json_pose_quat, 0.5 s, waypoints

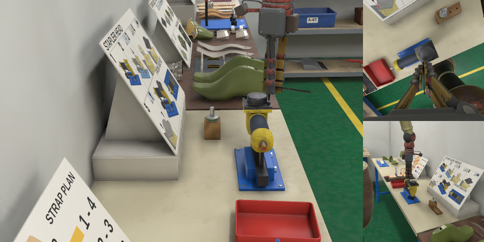R 465 116 999, 2 0 -100, -38 -93 -1, 3. Base. Camera 583 1171 1355, 8 -92 -39, -100 -7 -3
{"arm": {"position": [0.465, 0.116, 0.999], "rotation": [0.003, -0.981, 0.193, -0.007], "gripper": 0.003}, "base": [0.000, 0.000, 0.000]}

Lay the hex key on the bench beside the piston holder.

{"arm": {"position": [0.465, 0.109, 1.020], "rotation": [0.000, -0.974, 0.226, -0.015], "gripper": 0.000}}
